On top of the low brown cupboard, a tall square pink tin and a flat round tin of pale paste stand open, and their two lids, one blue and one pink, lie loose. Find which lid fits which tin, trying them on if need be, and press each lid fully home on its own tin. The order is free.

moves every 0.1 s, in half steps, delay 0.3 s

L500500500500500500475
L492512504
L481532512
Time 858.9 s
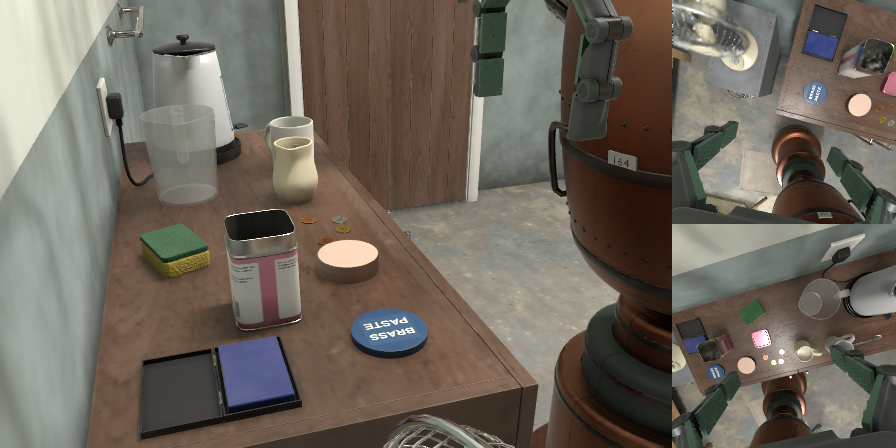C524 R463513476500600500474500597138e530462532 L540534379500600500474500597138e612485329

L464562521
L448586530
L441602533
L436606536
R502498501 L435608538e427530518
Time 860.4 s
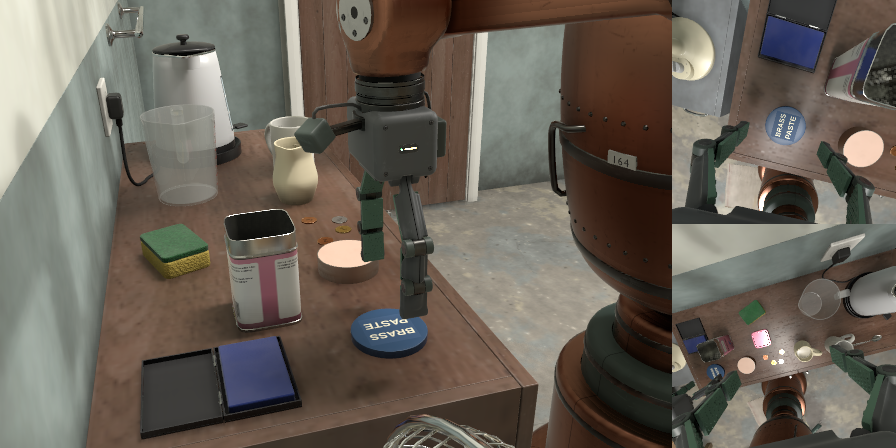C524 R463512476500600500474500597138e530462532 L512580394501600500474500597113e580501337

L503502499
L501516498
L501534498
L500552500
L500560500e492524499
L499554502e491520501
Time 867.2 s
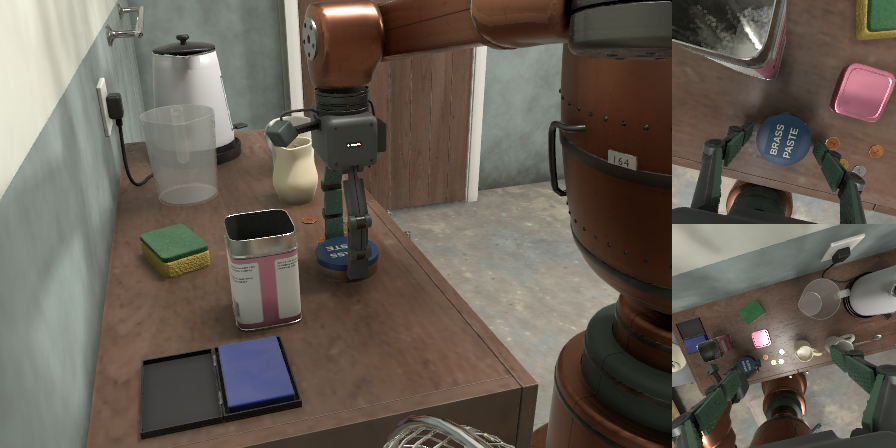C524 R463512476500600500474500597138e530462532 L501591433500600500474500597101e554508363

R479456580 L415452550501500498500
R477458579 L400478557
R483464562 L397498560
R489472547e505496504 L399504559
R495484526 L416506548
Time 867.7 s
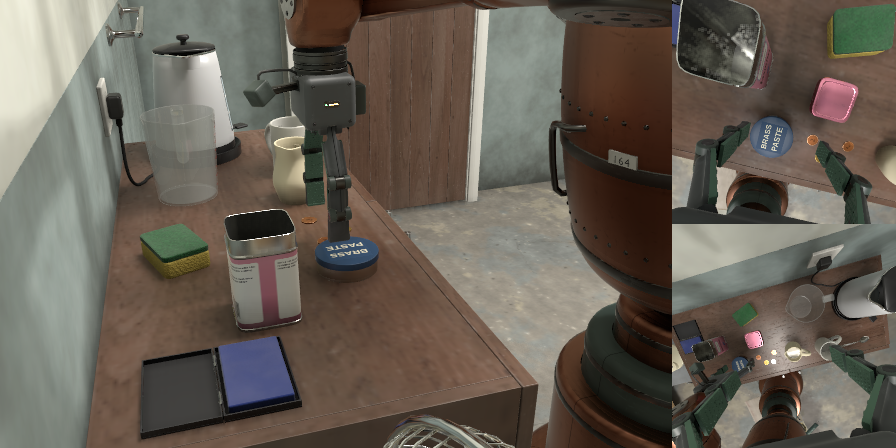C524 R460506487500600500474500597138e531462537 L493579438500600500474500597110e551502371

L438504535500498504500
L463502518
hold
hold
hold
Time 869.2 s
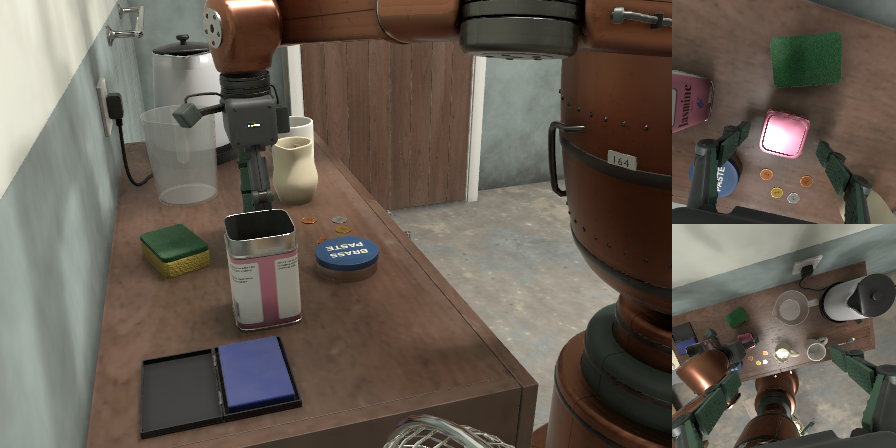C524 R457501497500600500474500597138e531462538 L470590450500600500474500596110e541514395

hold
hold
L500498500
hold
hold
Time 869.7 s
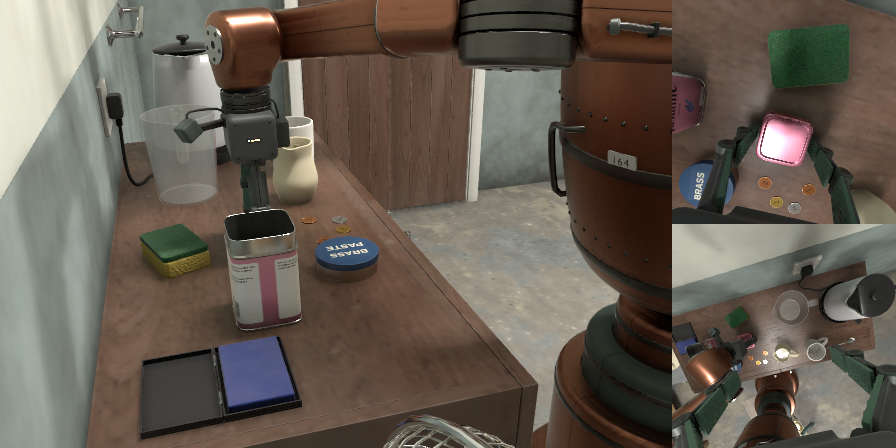C524 R457500497500600500474500597138e532462538 L470594450500600500474500597081e541516395

hold
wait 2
L501472496
L503444491499498502500
L503404480
L508386473500498500500e514438480
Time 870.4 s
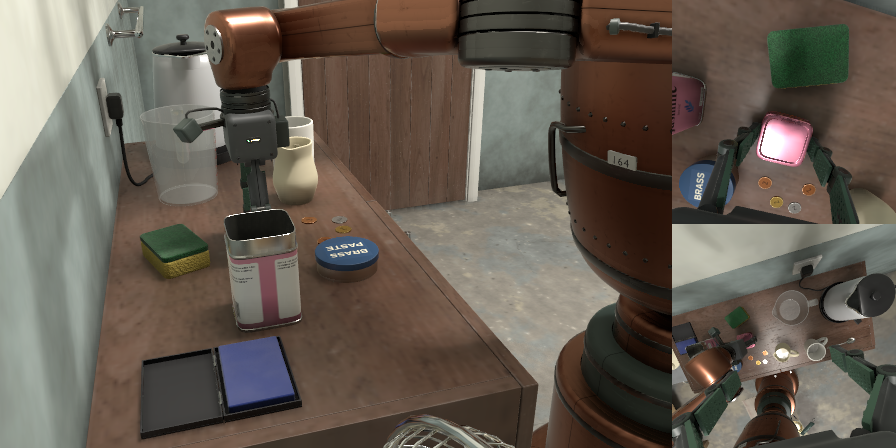C524 R457501497500600500474500597138e532462538 L470594450500600500475500597081e541516395

L506372466e518428481
L507376464
L505398470499498497500
L504424478
L504458489
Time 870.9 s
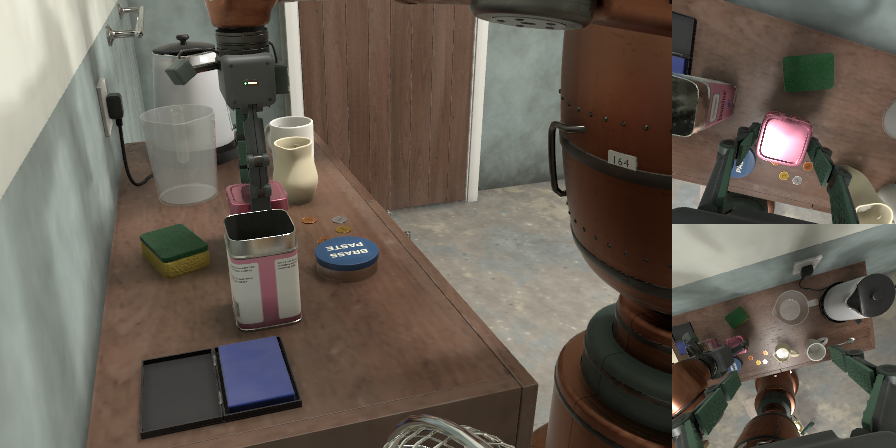C524 R457500497500600500474500597138e532462538 L471572445499600500473500596081e543505391

hold
hold
hold
hold
L504502472499500504500
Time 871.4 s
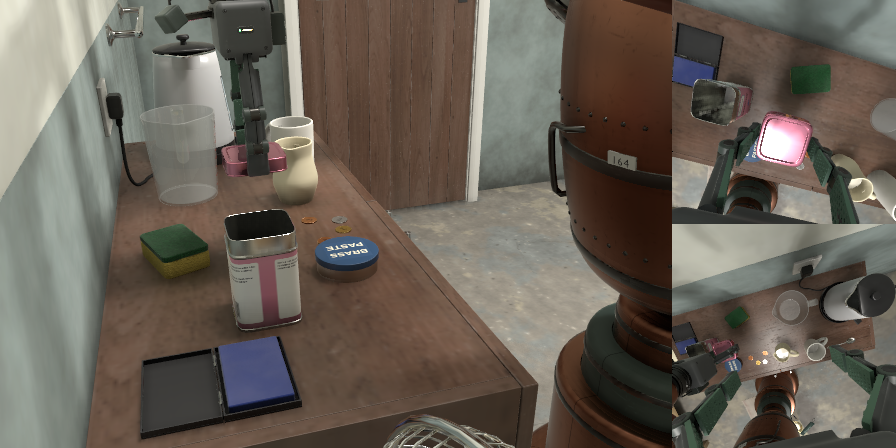C524 R457501497500600500474500597138e532462538 L472560442501600500473500596081e545498390

L511506442496500505500
L517512402493500506500e526494418
L522514384492502504500e535492411
L522516378490502503500
L521516386492502504500
L516516410492500504500
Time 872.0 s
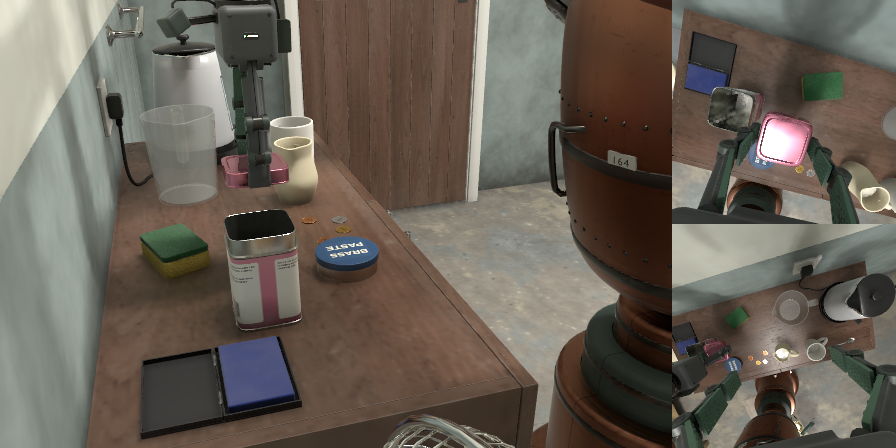C524 R457500497500600500474500597138e532462538 L474561431497600497473502596081e547498383

L512514434
L506510460
L501506475
L497502484
L497500490
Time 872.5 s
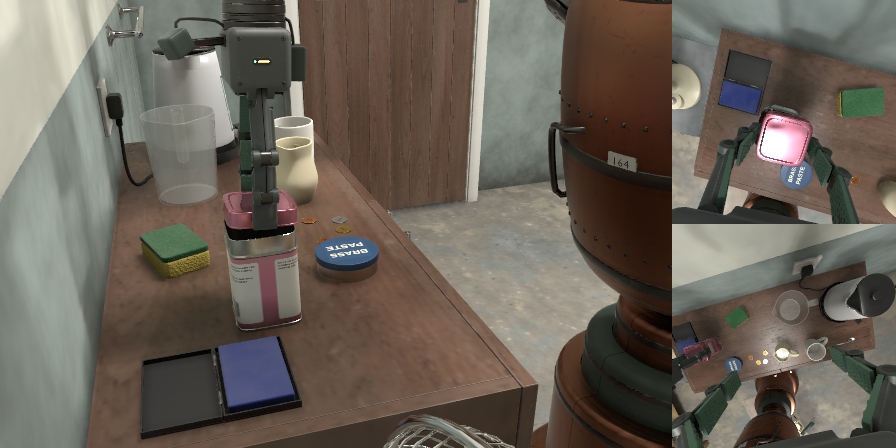C524 R457500497500600500474500597138e532462538 L477564410495600492473506596081e555498366

L498502495505502498500
L498504495508502495500
L497508497511500493500
L499510497511500493500
L500508500508500496500
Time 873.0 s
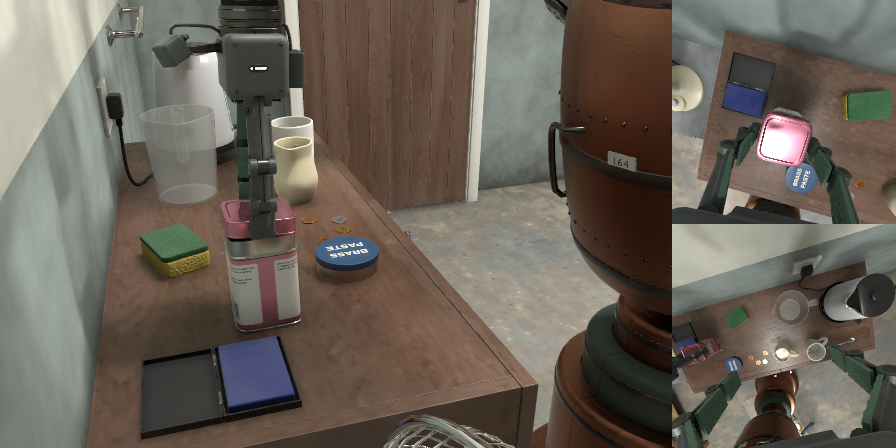C524 R457500497500600500474500597138e532462538 L477565407495600493474506596081e556499364

hold
hold
hold
hold
L500506500501500498500
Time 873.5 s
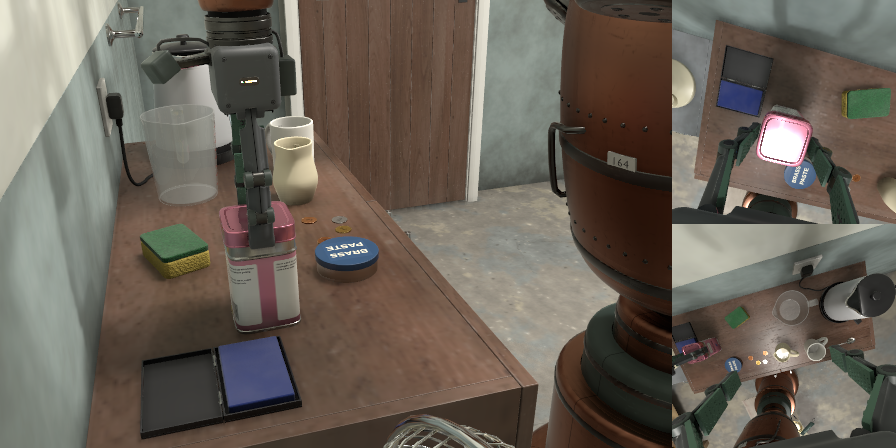C524 R457500497500600500474500597138e532462538 L476567407499600500474500597081e555501363

L503514499
L502520501
L502520501
L500518500
L500524500
L500526500
L501528498e498506499
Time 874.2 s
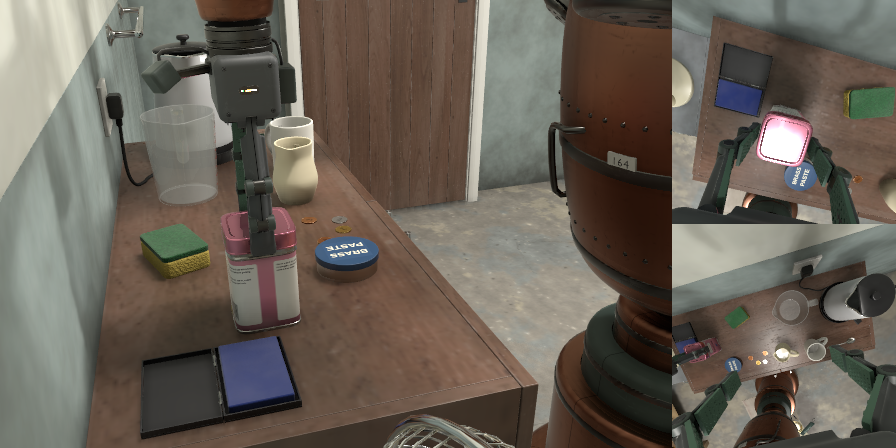C524 R457501497500600500474500597138e532462538 L476569407500600500474500597081e555502363

hold
hold
hold
hold
L503508499
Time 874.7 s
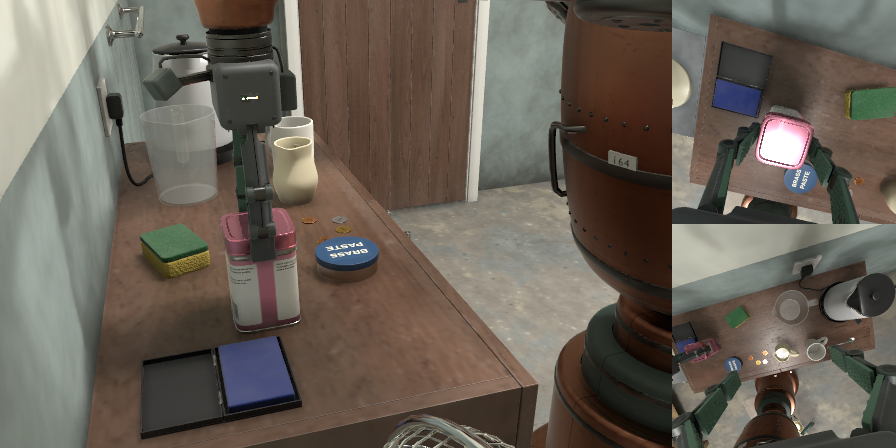C524 R458500497500600500474500597138e532462538 L476571407500600500474500597081e555503363

L503502499500500500517
L503500499
hold
L500496500
hold
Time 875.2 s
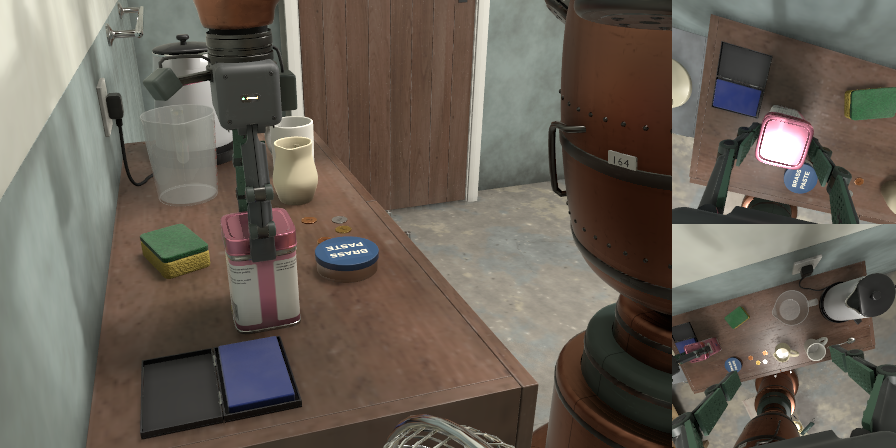C524 R457501497500600500474500597138e532462538 L476571407499600500474500597080e555502363

hold
L500494500
L500466500
L502430501
L502398501500500500503
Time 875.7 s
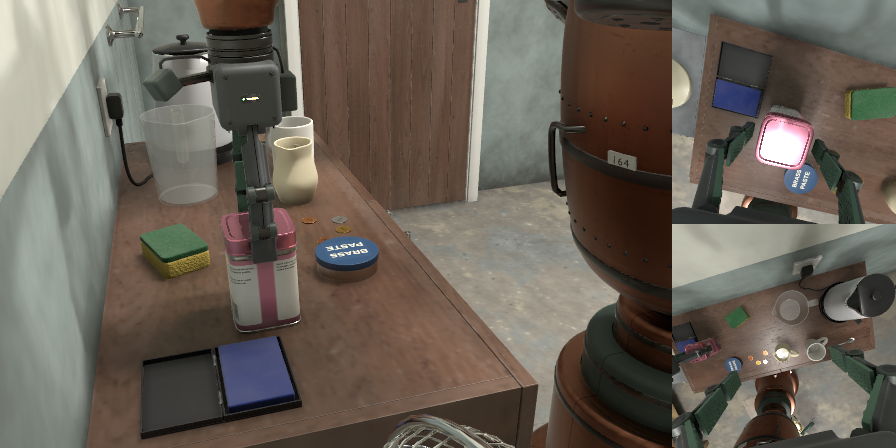C524 R457500497500600500474500597138e532462538 L476571407500600500474500597098e555502363

L502386501e505446521
L500398500
L500420500
L502454501
hold
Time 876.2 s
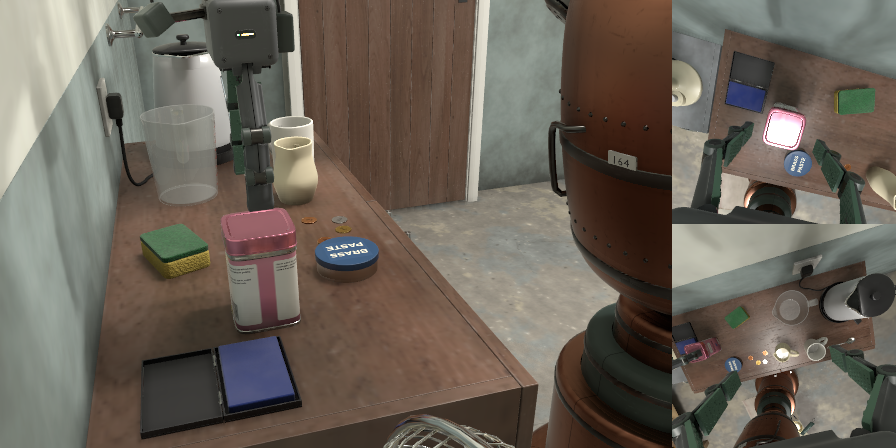C524 R457500497500600500474500597138e532462538 L476554407499600500474499597101e556496365

hold
L500498500
hold
hold
hold
hold
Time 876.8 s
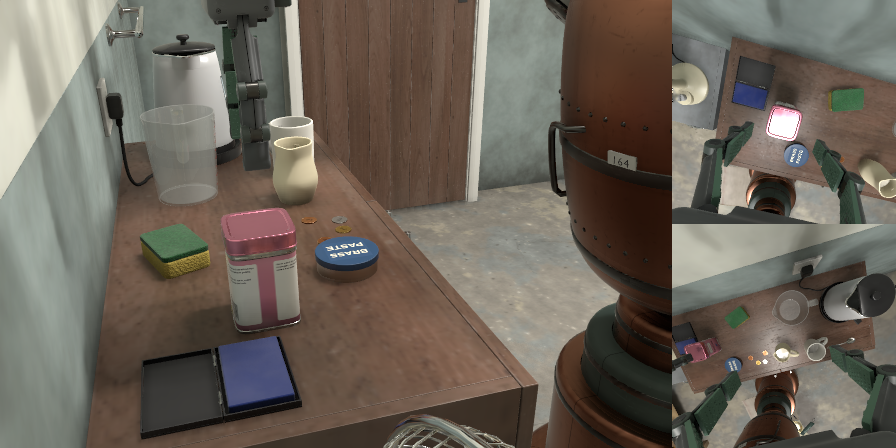C524 R457501497500600500474500597138e532462538 L476546407500600500474500597101e557491367

hold
hold
hold
hold
hold
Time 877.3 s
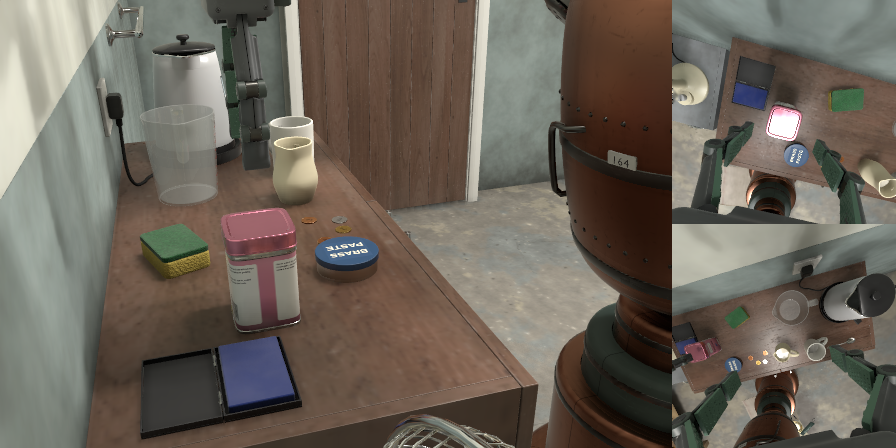C524 R457500497500600500474500597138e532462538 L476546407500600500474500597100e556491367

hold
hold
hold
hold
hold
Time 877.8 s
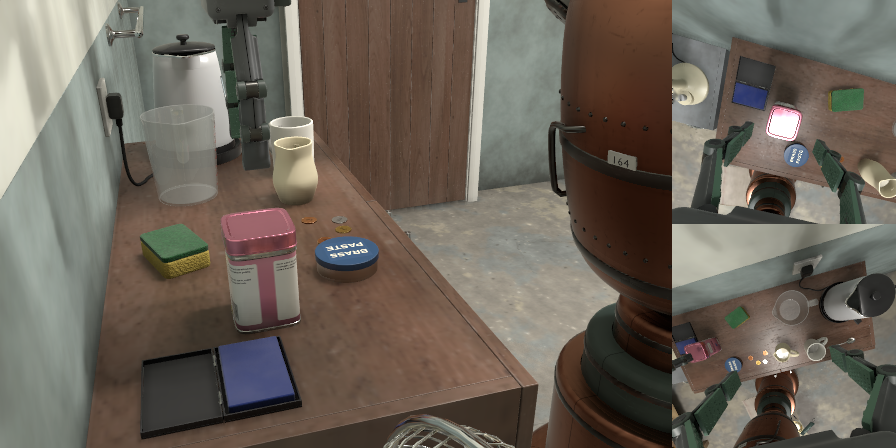C524 R457500497500600500474500597138e532462538 L476546407500600500474500597100e556491368

done
